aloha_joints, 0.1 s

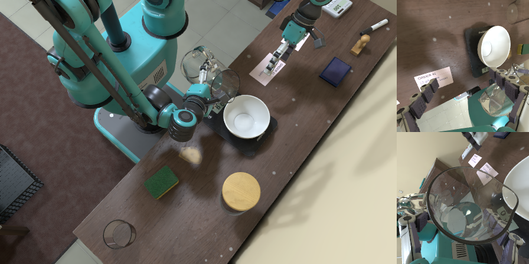R joints -6 27 159 64 99 -28, 351 90 943, -25 87 -43, 49 -27 -83, 104. L joints 21 18 129 23 98 -19, 473 245 939, 0 -42 -91, 0 -91 42, 116. Torso joints 100. Camera 625 -315 1760, -22 26 -94, 76 65 0
[0.363, 0.313, 2.253, 0.402, 1.712, -0.336, 1.00, -0.102, 0.473, 2.784, 1.124, 1.723, -0.492, 0.89, 0.100]

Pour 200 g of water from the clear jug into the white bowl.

[0.364, 0.312, 2.254, 0.403, 1.713, -0.337, 1.00, -0.094, 0.569, 2.788, 1.177, 1.796, -0.391, 0.81, 0.101]
